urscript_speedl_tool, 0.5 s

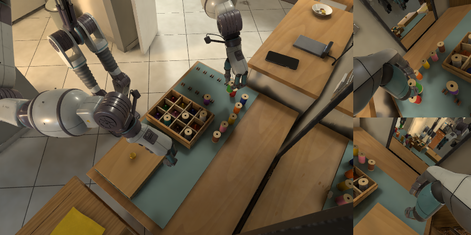R -66 716 290, -1 100 1, 89 1 -46, 42, tips 21 27 153, 30 89 154, 6 89 154. L 238 756 645, 0 100 0, -50 0 87, 23, tips 22 -36 154, 30 -79 155, 6 -80 156. Camera 899, -1 85 52, 100 1 0

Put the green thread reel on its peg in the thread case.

speedl(in_tool([0.000, 0.000, 0.000, 0.00, 0.00, 0.00]), a=5) # right
rq_move(164) # right
set_thumb([0.000, 0.000, 0.000]) # right
set_index([0.000, 0.000, 0.000]) # right
set_middle([0.000, 0.000, 0.000]) # right
speedl(in_tool([0.231, 0.075, 0.003, 0.00, 0.00, 0.32]), a=5) # left
rq_move(239) # left
set_thumb([0.000, 0.000, 0.000]) # left
set_index([0.000, 0.000, 0.000]) # left
set_middle([0.000, 0.000, 0.000]) # left
